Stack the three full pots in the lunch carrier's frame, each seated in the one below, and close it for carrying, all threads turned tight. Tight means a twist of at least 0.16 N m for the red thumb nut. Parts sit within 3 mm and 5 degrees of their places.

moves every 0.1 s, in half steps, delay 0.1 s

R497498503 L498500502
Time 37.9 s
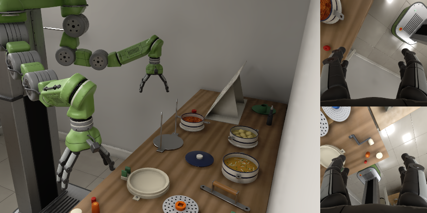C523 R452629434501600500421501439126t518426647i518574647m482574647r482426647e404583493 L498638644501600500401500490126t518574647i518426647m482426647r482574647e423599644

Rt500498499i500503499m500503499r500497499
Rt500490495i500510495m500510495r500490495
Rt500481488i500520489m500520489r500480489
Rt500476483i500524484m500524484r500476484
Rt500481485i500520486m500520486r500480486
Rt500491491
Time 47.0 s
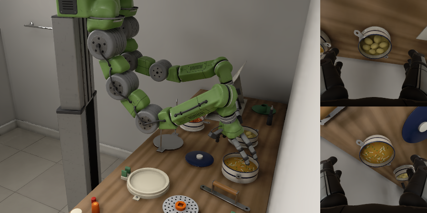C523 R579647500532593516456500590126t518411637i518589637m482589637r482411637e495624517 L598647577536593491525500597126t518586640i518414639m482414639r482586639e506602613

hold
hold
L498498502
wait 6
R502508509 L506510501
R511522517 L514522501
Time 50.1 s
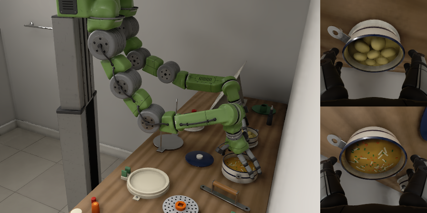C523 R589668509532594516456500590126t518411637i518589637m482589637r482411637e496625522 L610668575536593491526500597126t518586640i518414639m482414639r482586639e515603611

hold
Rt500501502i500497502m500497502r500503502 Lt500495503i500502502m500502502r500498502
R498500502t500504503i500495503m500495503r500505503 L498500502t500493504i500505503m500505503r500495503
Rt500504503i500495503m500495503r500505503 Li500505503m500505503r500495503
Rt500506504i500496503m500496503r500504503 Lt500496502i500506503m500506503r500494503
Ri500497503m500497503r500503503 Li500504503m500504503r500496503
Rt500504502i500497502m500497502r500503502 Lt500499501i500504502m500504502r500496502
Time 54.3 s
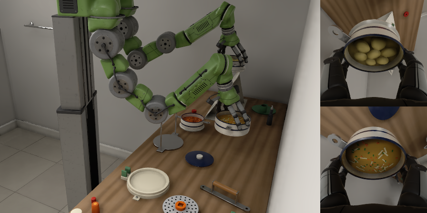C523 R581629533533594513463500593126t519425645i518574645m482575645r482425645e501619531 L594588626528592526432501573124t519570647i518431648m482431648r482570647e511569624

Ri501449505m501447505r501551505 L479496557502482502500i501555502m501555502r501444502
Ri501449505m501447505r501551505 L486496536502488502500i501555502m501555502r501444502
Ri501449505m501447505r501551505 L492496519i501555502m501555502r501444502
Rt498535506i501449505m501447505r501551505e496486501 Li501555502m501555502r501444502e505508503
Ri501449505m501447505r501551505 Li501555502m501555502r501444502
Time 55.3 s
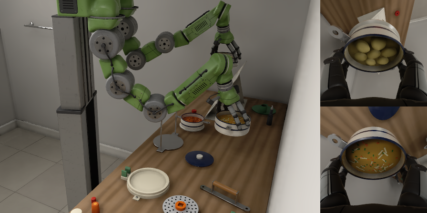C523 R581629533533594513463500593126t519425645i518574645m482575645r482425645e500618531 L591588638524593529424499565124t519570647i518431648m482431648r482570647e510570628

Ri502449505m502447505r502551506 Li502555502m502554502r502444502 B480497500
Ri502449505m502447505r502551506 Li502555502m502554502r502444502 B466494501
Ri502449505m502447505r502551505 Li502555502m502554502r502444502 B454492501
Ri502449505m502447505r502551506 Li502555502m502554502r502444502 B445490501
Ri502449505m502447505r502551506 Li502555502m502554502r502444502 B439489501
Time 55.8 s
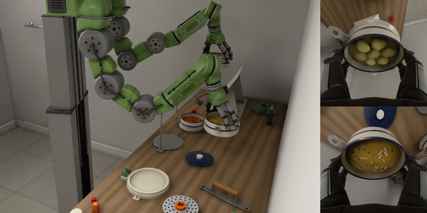C523 R567629532532594513463500593126t519425645i518574645m482575645r482425645e487618530 L576588637524593529424499565124t519570647i518430648m482431648r482570647e496570626

Ri502449505m502447505r502551506 Li502555502m502554502r502444502 B437489501
Ri502449505m502447505r502551506 Li502555502m502554502r502444502 B438489501
Ri502449505m502447505r502551506 Li502555502m502554502r502444502 B445490501
Rt498536506i502449505m502447505r502551506 Li502555502m502554502r502444502 B453492501
Ri502449505m502447505r502551506 Li502555502m502554502r502444502 B465495501
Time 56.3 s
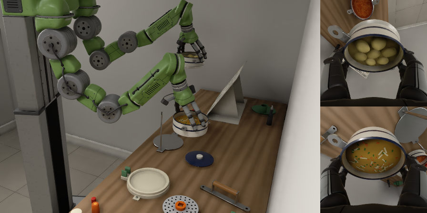C523 R532628528533593513463500593126t519425645i518574645m482575645r482425645e452618525 L541587633524592529424499565124t519570647i518431648m482431648r482570647e461570622

Ri502449505m502447505r502551506 Li502555502m502554502r502444502 B478497501
Ri502449505m502447505r502551506 Li502555502m502554502r502444502
Ri502449505m502447505r502550506 Li502555502m502554502r502444502
Ri502449505m502447505r502550506 Li502555502m502554502r502444502
Ri502449505m502447505r502550506 Li502555502m502554502r502444502
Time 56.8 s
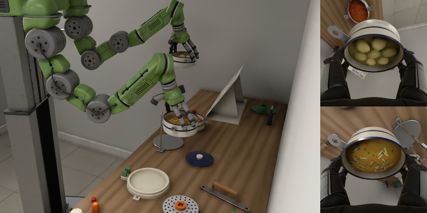C523 R528629528532594513462500593126t519425645i518574645m482575645r482425645e447618525 L537588633524593529424499565124t519570647i518430648m482431648r482570647e456570622

Ri502449505m502447505r502550506 Li502555502m502554502r502444502
Ri502449505m502447505r502550506 Li502555502m502554502r502444502
Ri502449505m502447505r502550506 Li502555502m502554502r502444502
Ri502449505m502447505r502550506 Li502555502m502554502r502444502
Ri502450505m502447505r502550506 Li502555502m502554502r502444502
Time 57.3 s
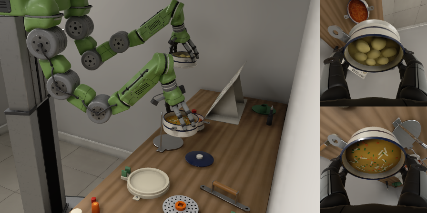C523 R527628528533593513462500593126t519425645i518574645m482575645r482425645e446618525 L535587633524592529424499565124t519570647i518430648m482431648r482570647e455570622

Ri502450505m502447505r502550506 L502498500i502555501m502554501r502444501
R498494500i502450505m502447505r502550506 Li502555501m502554501r502444501
R493484505i502450505m502447505r502550506 Li502555502m502554502r502444502
R490472510i502450505m502447505r502550506 Li502555502m502554502r502444502
R488456518500502500500i502450505m502447505r502550506 Li502555502m502554502r502444502
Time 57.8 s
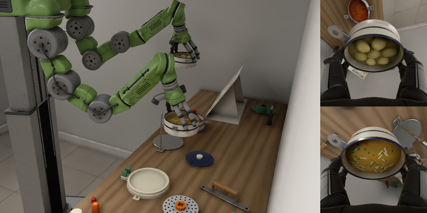C523 R527627529533594513462500593126t519425645i518574645m482575645r482425645e447617525 L536588633524593529424499565124t519570647i518431648m482431648r482570647e455569622

R488440526500504500500i502450505m502447505r502550506 Li502555502m502554502r502444502
R486438536500504500500i502450505m502447505r502550506 Li502555501m502554501r502444501
R484446544500504500500i502450505m502447505r502550506 Li502555501m502554501r502444501
R485460542i502450505m502447505r502550506 Li502555502m502554502r502444502
R487476532500502498500i502450505m502447505r502550506 Li502555502m502554502r502444502
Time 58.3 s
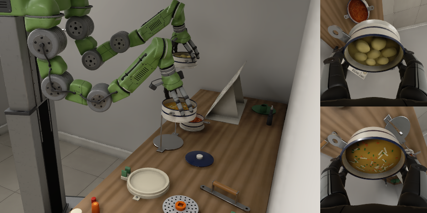C523 R525615537533594512465500594126t519425645i518574645m482575645r482425645e445607529 L536588633524593529424499565124t519570647i518431648m482431648r482570647e455569622

R490488518i502450505m502447505r502550506 Li502555502m502554502r502444502
R494492509i502450505m502447505r502550506 Li502555501m502554501r502444501
Ri502450505m502447505r502550506 Li502555501m502554501r502444501
Ri502450505m502447505r502550506 Li502555502m502554502r502444502
Ri502450505m502447505r502549506 Li502555502m502554502r502444502
Rt498537506i502450505m502447505r502549506 Li502555502m502554502r502444502
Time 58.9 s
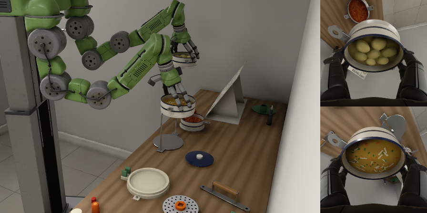C523 R524613540533594512466500594126t519425645i518574645m482575645r482425645e444605531 L536588633524593529424499565124t519570647i518431648m482431648r482570647e455570622

Ri502450505m502447505r502549506 Li502555501m502554501r502444501
Ri502450505m502447505r502549506 Li503555501m503554501r502444501
Ri502450505m502446505r502549506 Li503555502m503554502r503444502
R494496499i502450505m502446505r502549506 Li503555502m503554502r503444502
Ri502450505m502446505r502549506 Lt498465504i503555501m503554501r503444501
Ri502450505m502446505r502549506 Li503556501m503554501r503444501
R496494499i502450505m502446505r502549506 Li503555502m503554502r503444502
Ri502450505m502446505r502549506 Li503556502m503554502r503444502
R495494503i502450505m502446505r502549506 Li503556502m503554502r503444502
R492496519i502450505m502446505r502549506 Li503556501m503554501r503444501
R487496540i502450505m502446505r502549506 Li503556501m503554501r503444501
R480494563i502450505m502446505r502549506 Li503556502m503554502r503444502
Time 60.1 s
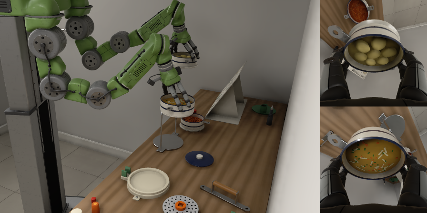C523 R523614543533594512466500594126t519425645i518574645m482575645r482425645e444605531 L536588633524593529424499565124t519570647i518431648m482431648r482570647e455570622

R476492581498502500500i502450505m502446505r502549506 Li503556502m503554502r503444502
R474494591i502450505m502446505r502549506 Li503556502m503554502r503444502
R475502585i502450505m502446505r502549506 Li503556501m503554501r503444501
R480522563i502450505m502446505r502549506 Li503556501m503554501r503444501
R487540542i503450505m502446505r502549506 Li503556502m503554502r503444502
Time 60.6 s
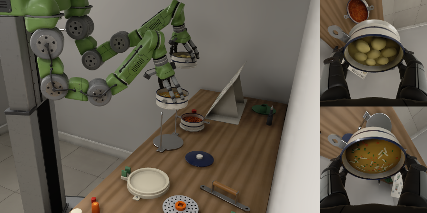C523 R518614563534594510467501594126t519425645i518574645m482575645r482425645e441606540 L536588633524593529424499565124t519570647i518431648m482431648r482570647e455569622

R491550525i503450505m502446505r503549506 Li503556502m503554502r503444502
R493548513i503450505m503446505r503549506 Li503556502m503554502r503444502
R495538505i503450505m503446505r503548506 Li503556501m503554501r503444501
R496530499i503450505m503446505r503548506 Li503556501m503554501r503444501
R496522499i503450505m503446505r503548506 L494496499i503556502m503554502r503444502
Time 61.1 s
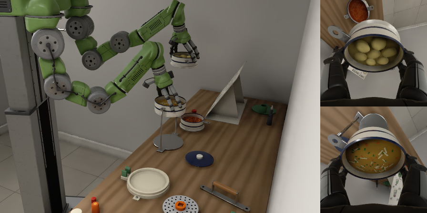C523 R517628569533594511467501594126t519425645i518574645m482575645r482425645e439617543 L536588633524593529424499565124t519570647i518431648m482431648r482570647e455569622

R496516499i503450505m503446505r503548506 Li503556502m503554502r503444502
R496510499i503450505m503446505r503548506 Li503556502m503554502r503444502
Ri503450505m503446505r503548506 Li503556501m503554501r503444501
Ri503450505m503446505r503548506 Li503556501m503554501r503444501
Ri503450505m503446505r503548506 Li503556502m503554502r503444502
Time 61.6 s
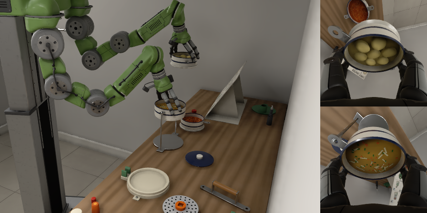C523 R517631568533594511467501594126t519425645i518574645m482575645r482425645e438619542 L536588633524593529424499565124t519570647i518431648m482431648r482570647e455570622

R496498499t498538506i503450505m503446505r503548506 Li503556502m503554502r503444502
R496514499i503450505m503446505r503548506 Li503556502m503554502r503444502
R496534499i503450505m503446505r503548506 Li503556501m503554501r503444501
R496556499i503450505m503446505r503548506 Li503556501m503554501r503444501
R496568499i503450505m503446505r503548506 Li503556502m503554502r503444502
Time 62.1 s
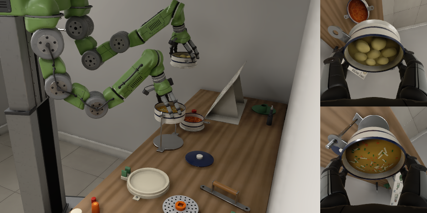C523 R517638568533594511467501594126t519425645i518574645m482575645r482425645e436623541 L536588633524593529424499565124t519570647i518431648m482431648r482570647e455570622

R497572497i503450505m503446505r503548506 Li503556502m503554502r503444502
R496574499i503450505m503446505r503548506 Li503556502m503554502r503444502
R496574499i503450505m503446505r503548506 Li503556501m503554501r503444501
R496572499i503450505m503446505r503548506 Li503556501m503554501r503444501
R497560497i503450505m503446505r503548506 Li503556502m503554502r503444502
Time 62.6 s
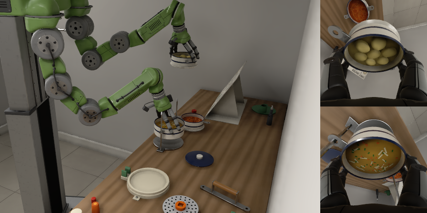C523 R517658568533594511467501594126t519425645i518574645m482575645r482425645e429630539 L536588633524593529424499565124t519570647i518431648m482431648r482570647e455570622

R497548497i503450505m503446505r503548506 Li503556502m503554502r503444502
R497532497i503450505m503446505r503548506 Li503556502m503554502r503444502
R496516499i503450505m503446505r503548506 Li503556501m503554501r503444501
R496504499i503450505m503446505r503548506 Li503556501m503554501r503444501
Ri503450505m503446505r503548506 Li503556502m503554502r503444502
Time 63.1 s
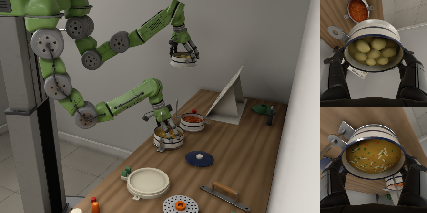C523 R517666568533594511467500594126t519425645i518574645m482575645r482425645e426631538 L536588633524593529424499565124t519570647i518431648m482431648r482570647e455570622

R496500499i503451505m503446505r503548506 Li503556502m503554502r503444502
Ri503451505m503446505r503547506 Li503556502m503554502r503444502
R498502502t498525506i502468507m502465507r502531507 Li503556501m503554501r503444501
Rt500506502i500493503m500492503r500507503 Li503556501m503554501r503444501
Rt500499500i500501500m500501500r500499500 Li503556502m503554502r503444502
Rt500499500i500501500m500501500r500499500 Li503556502m503554502r503444502
R496500499t500499500i500501500m500501500r500499500 Li503556502m503554502r503444502
Rt500499500i500501500m500502500r500499500 Li503556501m503554501r503444501
R498494500t500495498i500505498m500505498r500496498 Li503556501m503554501r503444501
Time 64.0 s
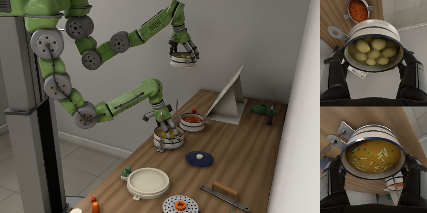C523 R517666568533594511467501594126t519421644i518578644m482578644r482420644e426631538 L536588633524593529424499565124t519570647i518431648m482431648r482570647e455570622

R498480500t500490494i500510494m500510494r500491494 Li503556501m503554501r503444501
R498460500t500490493i500511492m500509493r500490493 Li503556502m503554502r503444502
R496432499t500494495i500507495m500506495r500494495 Li503556502m503554502r503445502
R498410500t500499498r500498498 Li503556501m503554501r503444501
R498396500 Li503556501m503554501r503444501
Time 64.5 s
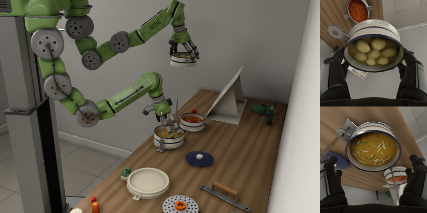C523 R517654568534593511467501594126t519411637i518588638m482588638r482412638e430629539 L536588633524593529424499565124t519570647i518431648m482431648r482570647e455570622

R498390500 Li503556501m503554501r503444501
R498390500i500499500 Li503556502m503554502r503445502
R498390498 L497496495i503556502m503554502r503445502
R497392493500502502500 L496498481500504500500i503556501m503554501r503444501
R499404477500506502500 L492504463500508500500i503556501m503554501r503444501
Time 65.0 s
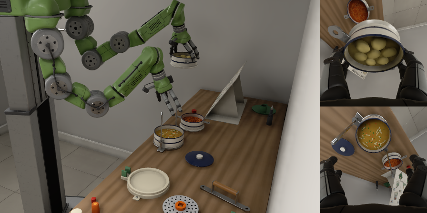C523 R517626568534594511467501594126t519412637i518588638m482588638r482412638e439616543 L536588632524593529424499565124t519570647i518431648m482431648r482570647e455570621

R500440443500514502500 L482514443500514500500i503556501m503554501r503444501
R501474410500522502500 L471524424500518500500i503556502m503554502r503444502
R501498394500526502500 L462532410500522500500i503556502m503554502r503445502e474544470
R501506392500528502500 L460534403500524500500t498465504i503556501m503554501r503444501
R502512394500528502500 L458538401500524500500i503556501m503554501r503444501
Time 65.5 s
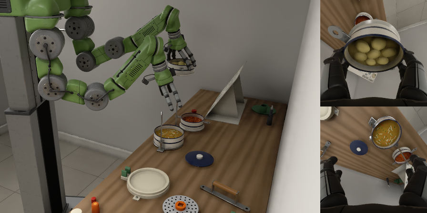C523 R518619549533594505483500598126t519412637i518588638m482588638r482412638e439610537 L530594615528593525434499576124t519570647i518431648m482431648r482570647e450576616

R504514397500528500500 L460538403500524500500i503556501m503554501r503444501
R502518396498528500500 L460540403500524502500i503556502m503554502r503445502
R502520396498528500500 L460538403500524502500i503556502m503554502r503445502
R504524397498528500500 L460538403500524502500i503556502m503554502r503445502
R504526398498528500500 L461538408498522500500i503556501m503554501r503444501
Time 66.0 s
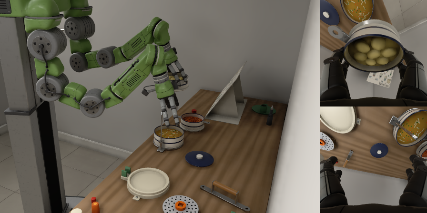C523 R519624519533594497510500599126t519412637i518588638m482588638r482412638e439614526 L520606586533593519454498589124t519570647i518431648m482431648r482570647e441588607

R503528400498528498500 L465532417498520500500i503556501m503554501r503444501
R501532402498528498500 L468526432500518500500i503556501m503554501r503445501
R500534404497528497500 L478516452500512500500i503556502m503554502r503445502
R502536406497528495500 L486510472498508502500i503556502m503554502r503445502
R503534409499526496500 L492502488i503556502m503554502r503445502
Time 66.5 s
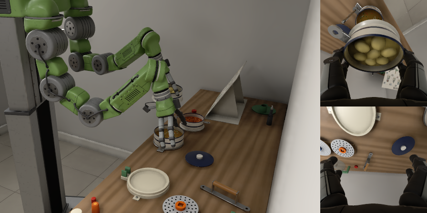C523 R520633493533594488535500594126t519412637i518588638m482588638r482412638e440620518 L513613570535593514467499594124t519570647i518431648m482431648r482570647e438593602

R501530418499524496500 L495498497500502500500i503556501m503554501r503445501
R500520443498518498500 Li503556501m503554501r503445501
R499512465498512498500 Li503556502m503554502r503445502
R498504483 Li503556502m503554502r503445502
Li503556502m503554502r503445502
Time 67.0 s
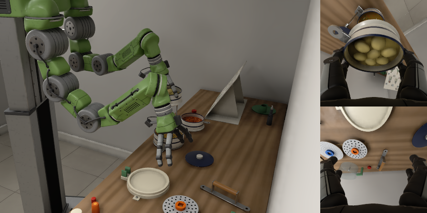C523 R521639478532593483547500588126t519412637i518588638m482588638r482412638e440622513 L513614569535593514468498595124t519570647i518431648m482431648r482570647e437593602

Li503556501m504554501r503445501
L497496503i503556501m504554501r503445501
Li504556502m504554502r503445502
Li504556502m504553502r504445502
Li504556502m504553502r504445502
Li504556501m504553501r504445501
R499496504 Li504556501m504554501r504445501
Li504556502m504553502r504445502
